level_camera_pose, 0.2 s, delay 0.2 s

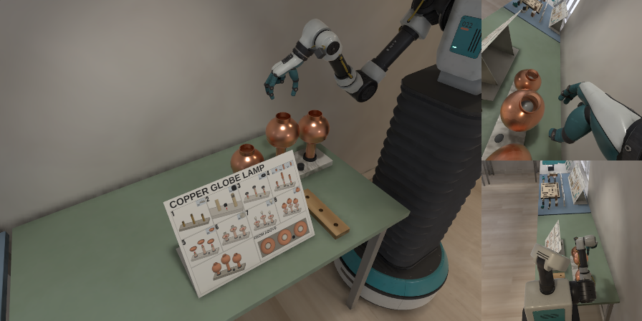R 124 519 992, -2 100 0, -99 -2 -14, 63, tips 15 8 124, 24 85 126, 6 85 126, -10 40 66, -21 39 60. Base. Camera 857, -3 64 77, 100 5 0
R531630498498600500401498486063t500500500i500500500m500500500r500500500l500500500 B500500500

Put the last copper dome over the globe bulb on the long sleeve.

R532625510498600500401498487063i500501500l501500500
